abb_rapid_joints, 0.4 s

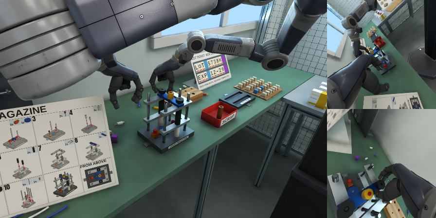R joints 30 32 -78 87 22 -58 15, 482 1 201, 0 0 -100, 82 57 0, 34, tips 15 22 124, 23 71 125, 6 71 125, -10 42 58, -22 40 53. L joints 78 73 -105 97 108 -67 -79, 368 248 281, 0 0 -100, 1 100 0, 50, tips 16 -15 124, 23 -79 125, 6 -79 125, -10 -40 66, -22 -39 60. Torso joints 808. Base. Camera -126 557 608, 62 -59 -52, -66 -75 5
T_ROB_R: MoveAbsJ [30.3,31.7,-77.6,87.0,22.1,-58.0,15.2], vmax, fine, tool0;
T_ROB_R: g_MoveTo 34.4;
T_ROB_R: Set_thumb [15.0,21.7,124.4];
T_ROB_R: Set_index [23.4,70.8,124.9];
T_ROB_R: Set_middle [6.0,71.4,124.8];
T_ROB_R: Set_ring [-9.6,41.8,58.2];
T_ROB_R: Set_little [-21.9,40.2,53.0];
T_ROB_L: MoveAbsJ [78.4,72.5,-105.0,97.5,107.6,-66.8,-78.9], vmax, fine, tool0;
T_ROB_L: g_MoveTo 49.5;
T_ROB_L: Set_thumb [15.5,-14.7,123.9];
T_ROB_L: Set_index [23.4,-79.2,125.0];
T_ROB_L: Set_middle [6.0,-79.2,124.8];
T_ROB_L: Set_ring [-10.2,-40.2,66.2];
T_ROB_L: Set_little [-21.7,-38.7,59.5];
Set_torso [808.5];
Set_base [0.0,0.0,0.0];

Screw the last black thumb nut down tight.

T_ROB_R: MoveAbsJ [27.3,47.0,-79.4,71.4,72.3,-57.2,-46.3], vmax, fine, tool0;
T_ROB_R: g_MoveTo 36.0;
T_ROB_R: Set_thumb [14.8,21.3,124.4];
T_ROB_R: Set_index [23.4,71.8,124.9];
T_ROB_R: Set_middle [6.0,72.2,124.8];
T_ROB_R: Set_ring [-9.6,41.5,62.8];
T_ROB_R: Set_little [-22.0,40.4,56.9];
T_ROB_L: MoveAbsJ [78.5,72.6,-105.0,97.5,107.6,-66.8,-78.9], vmax, fine, tool0;
T_ROB_L: g_MoveTo 49.7;
T_ROB_L: Set_thumb [15.6,-14.6,123.9];
T_ROB_L: Set_index [23.4,-79.4,125.0];
T_ROB_L: Set_middle [6.0,-79.3,124.8];
T_ROB_L: Set_ring [-10.3,-40.3,65.4];
T_ROB_L: Set_little [-21.5,-38.7,59.6];
Set_base [-0.1,-0.1,0.0];
